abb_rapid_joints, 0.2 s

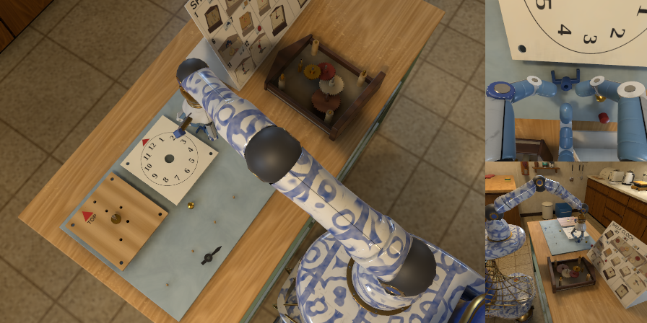R joints -4 56 -26 72 25 58 4, 628 -101 46, 0 0 -100, 88 -47 0, 28, tips 0 -22 132, 19 11 133, -19 11 133. Torso joints 516. Base. Camera 210 279 1213, 22 -28 -93, -82 -57 -3
MoveAbsJ [-4.4,55.6,-25.8,71.8,24.9,58.3,3.5], vmax, fine, tool0;
g_MoveTo 27.7;
Set_thumb [0.0,-22.0,132.1];
Set_index [18.9,10.7,132.9];
Set_middle [-19.0,10.8,132.6];
Set_torso [516.2];
Set_base [0.0,0.0,0.0];

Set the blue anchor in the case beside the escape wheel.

MoveAbsJ [-4.2,56.9,-25.3,72.0,25.3,56.6,3.3], vmax, fine, tool0;
g_MoveTo 27.4;
Set_thumb [0.0,-21.9,132.1];
Set_index [18.8,10.6,133.0];
Set_middle [-19.4,10.8,132.4];
